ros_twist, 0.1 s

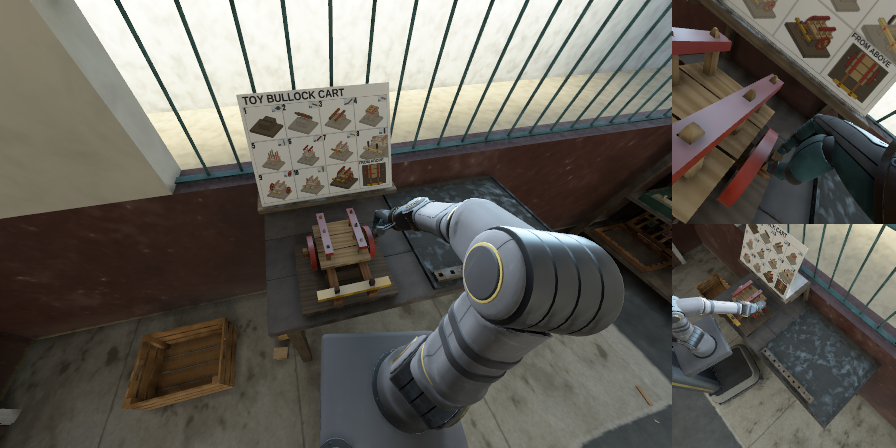R 454 18 891, -4 18 -98, 99 17 -1, 3, tips 13 28 104, 13 49 105, 6 38 53. Base. Camera 17 156 1448, 65 -2 -76, -3 -100 0

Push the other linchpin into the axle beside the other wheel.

twist: {linear: {x: 0.002, y: 0.000, z: -0.016}, angular: {x: 0.00, y: 0.00, z: 0.00}}
gripper: {position: 0.000}
thumb: {thumb_x: 0.000, thumb_y: 0.000, thumb_z: 0.000}
index: {index_x: 0.000, index_y: 0.000, index_z: 0.000}
middle: {middle_x: 0.000, middle_y: 0.000, middle_z: 0.000}
cmd_vel: {linear: {x: 0.000, y: 0.000}, angular: {z: 0.00}}
